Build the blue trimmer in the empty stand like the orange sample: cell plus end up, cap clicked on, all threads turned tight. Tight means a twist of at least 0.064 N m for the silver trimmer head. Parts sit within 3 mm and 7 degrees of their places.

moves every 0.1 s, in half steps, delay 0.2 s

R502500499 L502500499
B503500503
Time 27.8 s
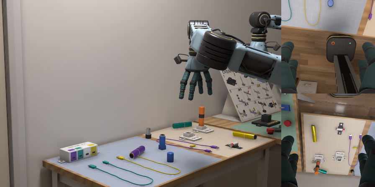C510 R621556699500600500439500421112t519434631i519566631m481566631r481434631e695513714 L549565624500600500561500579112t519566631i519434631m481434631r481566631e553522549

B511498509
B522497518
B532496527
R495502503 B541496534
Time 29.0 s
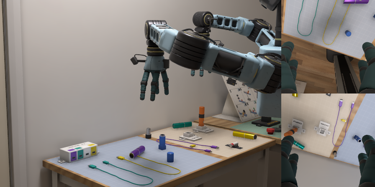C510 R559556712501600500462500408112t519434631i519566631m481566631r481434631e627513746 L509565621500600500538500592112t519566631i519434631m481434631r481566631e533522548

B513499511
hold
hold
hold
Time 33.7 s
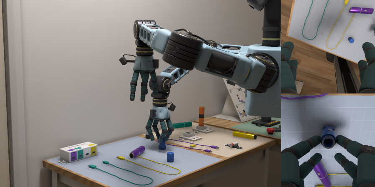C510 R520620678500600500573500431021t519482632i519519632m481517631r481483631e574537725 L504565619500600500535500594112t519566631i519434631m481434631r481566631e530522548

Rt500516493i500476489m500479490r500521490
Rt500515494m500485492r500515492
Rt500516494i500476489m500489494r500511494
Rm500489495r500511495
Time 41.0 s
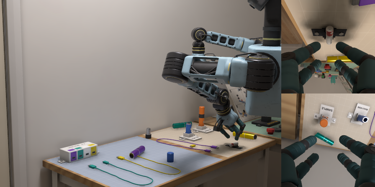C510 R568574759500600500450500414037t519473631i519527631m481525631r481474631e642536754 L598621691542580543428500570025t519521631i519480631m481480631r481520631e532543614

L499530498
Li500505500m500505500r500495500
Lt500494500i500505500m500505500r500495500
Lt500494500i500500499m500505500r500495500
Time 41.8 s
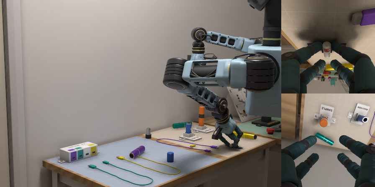C510 R568574759500600500450500413037t519473631i519527631m481525631r481474631e642536754 L598627691542580544428499570012t519511632i519483631m481489631r481511631e533547614

Lm500505500r500495500
Lt500495498i500507497m500506497r500494497
Lt500494498i500509497m500507496r500493496
Lt500494498i500509497m500507496
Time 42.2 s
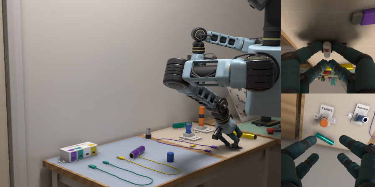C510 R568574759500600500450500414037t519473631i519527631m481525631r481474631e642536754 L598627691542580544428499570013t519512631i519483631m481493631r481507631e533547614

Li500509497m500507496r500493496
Lt500494498i500510497m500508496r500492496
Li500511496m500510495r500490495
Lt500493498i500512496m500511495r500489495
Lt500492497i500514495m500512494r500488494
Lt500491496i500515494m500513493r500487493
L503498497
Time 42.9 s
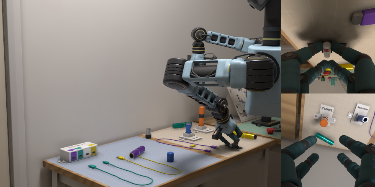C510 R568574759500600500450500413037t519473631i519527631m481525631r481474631e642536754 L598627691542580544428499570009t519510630i519485631m481494630r481506630e533547614

hold
hold
hold
L499472498503502501500
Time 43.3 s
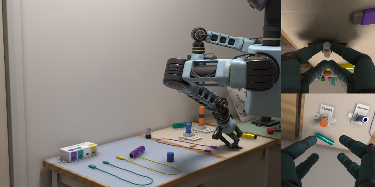C510 R568574759500600500450500414037t519473631i519527631m481525631r481474631e642536754 L598627691542580544428499570008t519510630i519485631m481495630r481506630e533547614

L496448501506508506500e494460496
L482438515520526521500
L466446531534546537500
L455458541545560550500
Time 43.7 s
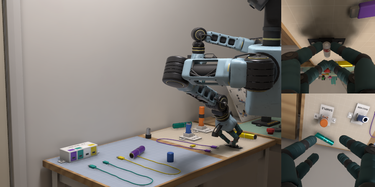C510 R568574759500600500450500414037t519473631i519527631m481525631r481474631e642536754 L597621691541580544431495572008t519510630i519485631m481495630r481506630e532541614

L449468543549566557500t500489495i500519491m500516491r500483491e506462504
L447474542549566561500t500487494i500522490m500520489r500480489e508460506
L446474540547566562500t500485493i500525488m500523487r500477487e511460509
L444474541546566565500t500483491i500528485m500525484r500475484e514460510
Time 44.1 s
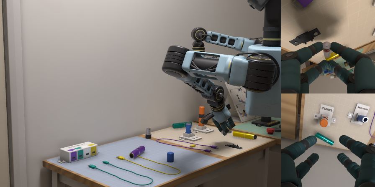C510 R568574759500600500450500413037t519473631i519527631m481525631r481474631e642536754 L589614699534578552468457585008t519510630i519485630m481495630r481505630e533534614

L444474541543566568500t500481490i500530483m500528481r500472481e513464508
L445474538541566570500t500480489i500531482m500529480r500471480e508478504
L445476536540566573500
L444476534539564575500
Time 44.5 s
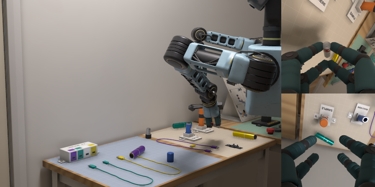C510 R568574759500600500450500414037t519473631i519527631m481525631r481474631e642536754 L578609707526575561526434570007t519509630i519486630m481495630r481505630e535527615

L444474534535562577500
L445474532531560578500
L445476530529560579500
L446480527529558579500
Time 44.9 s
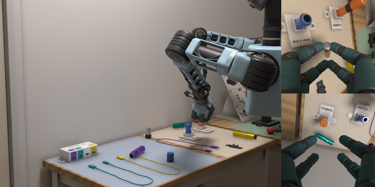C510 R568574759500600500450500413037t519473631i519527631m481525631r481474631e642536754 L568605714518570569578447534007t519509629i519486630m481495630r481505630e537522617

L449486524526554576500
L460506518520540559500
L476522510513524538500
L491522503507510519500
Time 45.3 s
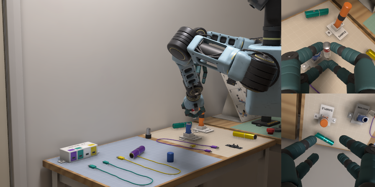C510 R568574759500600500450500414037t519473631i519527631m481525631r481474631e642536754 L558602720512565575599489494007t519509629i519486630m481495630r481505630e537523617

L497512499t500483491i500529484m500526483r500474483
Lt500489495i500520491m500518490r500482490
Lt500492497i500515494m500513493r500487493
hold
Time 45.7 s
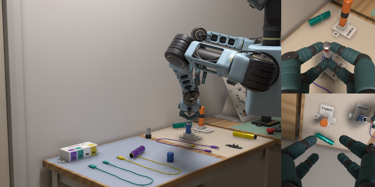C510 R568574759500600500450500413037t519473631i519527631m481525631r481474631e642536754 L555605721509563577599502487007t519509630i519486630m481495630r481505630e535528616

hold
L501502497502500499500r500487493e492520494
L501504497504500501500
L501512497
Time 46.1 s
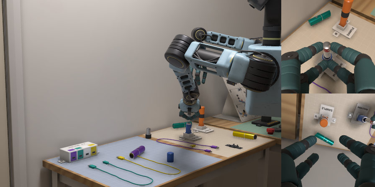C510 R568574759500600500450500414037t519473631i519527631m481525631r481474631e642536754 L555605721509563577599501487008t519510630i519485631m481495630r481505630e535529616

L499522498
L502534499e492550496
L504542499e492558496
L501546497e497558497
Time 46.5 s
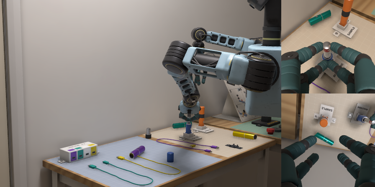C510 R568574759500600500450500414037t519473631i519527631m481525631r481474631e642536754 L555608721509562578599502487008t519510630i519485631m481495630r481506630e533536615

L501544496e498554494
L501528496
hold
hold
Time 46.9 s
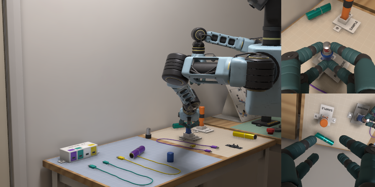C510 R568574759500600500450500414037t519473631i519527631m481525631r481474631e642536754 L555617721509562578599502487008t519510630i519485631m481495630r481506630e532546614

hold
R480512484500496500500t500504500i500496500m500497500r500504500 Lt500493497i500511495m500510495r500490495
R453528468500492500500 Lt500498500i500504499m500503499r500497499
R423546449500488500500i500496500 Lt500501500i500499500m500499500r500501500
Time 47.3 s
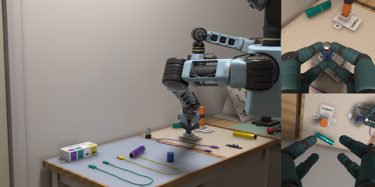C510 R568574759500600500450500413037t519473631i519526631m481525631r481474631e641536755 L555618721509562578599502487008t519510630i519485631m481495630r481506630e532547613

R403556434501486502500t500503500i500494499m500495499r500506499e415464500 L499496498
R392564427501484502500t500499500i500499500m500500501r500501500e396468494 L501488497492502501500t500503500i500497500m500497500r500503500
R392564427501484502500t500505499i500491498m500491498r500510497e392476487 L503478497484502501500t500505500i500496500m500494500r500506500
R414552441499486503500t500500501i500501501m500501501r500498501 L503470497478500503500t500513500i500489500m500486500r500514500e554382557
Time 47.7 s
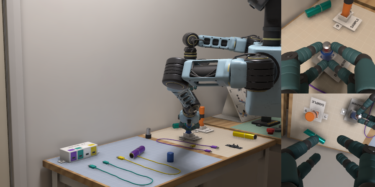C510 R553583750501600500457500410027t519478630i519521631m481521630r481479631e627530755 L555617721509562578599502487012t519512630i519483631m481493630r481507630e532544614

R438538456499490504500r500498501 L497468497474496505500t500509500i500492500m500486500r500513500e560394551
R454526465499492504500t500498501i500504501r500495501 L497466497474496505500i500497500r500511500e545428533
R460524470 L501466496473498503500m500494500e518470511
R460522470501494502500 L506468494475500500500e497502497
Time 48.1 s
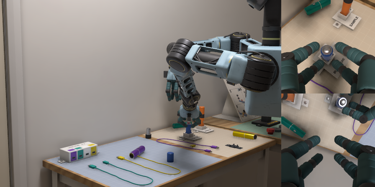C510 R538592740501600500464500407026t519478631i519520631m481520631r481480631e612528752 L555613721507572569599502487031t519522631i519475631m481481631r481519631e541526623

R447532463501492502500 L496466476470490493500e479514482
R423546449501488502500 L476460445459464480500
R406560437501486502500 L456456411453438470500
R406566435501486502500 L447458389456422465500
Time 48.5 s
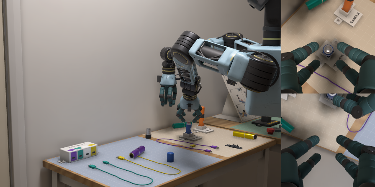C510 R529598735500600500468500405028t519478631i519522631m481522631r481478631e601530748 L554607719506583555600499491029t519522631i519477631m481477631r481523631e539525620

R421564445501488502500 L445462377459414468500
R446560461501492502500 L447464372460410471500
R471546478 L450466369462408477500
R488526489501498504500 L453468366462408482500e500440439
